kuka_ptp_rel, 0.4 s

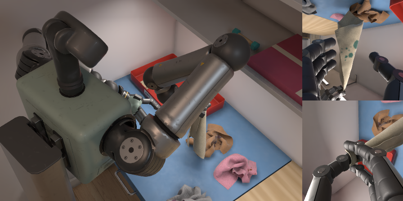R joints 124 11 -123 138 -84 -31 49, 510 -134 389, 75 -14 -65, -64 12 -76, 0, tips 0 -4 144, 23 -6 144, 0 10 150, -23 -6 143. L joints 55 61 -104 121 5 -7 -37, 453 54 208, 42 -78 -46, 88 47 0, 60, tips 0 40 145, 23 -38 146, 0 -38 147, -23 -38 147. Torso joints 891. Base. Camera -284 -606 1349, 50 47 -73, 69 -73 1

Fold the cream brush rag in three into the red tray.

R: GRIP(0.4)
L: GRIP(60.1)
